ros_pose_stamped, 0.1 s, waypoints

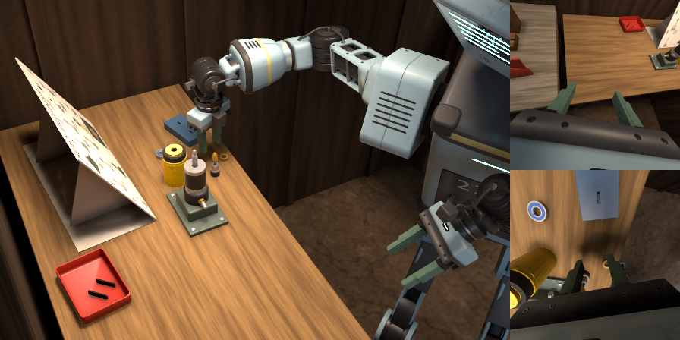R 72 -709 53, 0 0 -100, -99 16 0, 42. L 343 -127 226, 45 -55 -70, -78 -63 -1, 68. Base. Camera 1080 -53 1078, -65 -34 -68, -49 87 4
right_pose: {position: {x: 0.0723, y: -0.7088, z: 0.0526}, orientation: {x: -0.647, y: 0.762, z: 0.003, w: 0.001}}
right_gripper: {position: 0.0424}
left_pose: {position: {x: 0.3433, y: -0.1266, z: 0.2261}, orientation: {x: 0.831, y: -0.400, z: 0.351, w: 0.164}}
left_gripper: {position: 0.0681}
base: {forward: 0.0000, left: 0.0000, turn_left: 0.000}

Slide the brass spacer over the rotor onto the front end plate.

right_pose: {position: {x: 0.0571, y: -0.6822, z: 0.0344}, orientation: {x: -0.648, y: 0.762, z: 0.002, w: 0.002}}
left_pose: {position: {x: 0.3430, y: -0.1267, z: 0.2258}, orientation: {x: 0.831, y: -0.400, z: 0.351, w: 0.164}}
base: {forward: -0.0003, left: 0.0002, turn_left: 0.000}
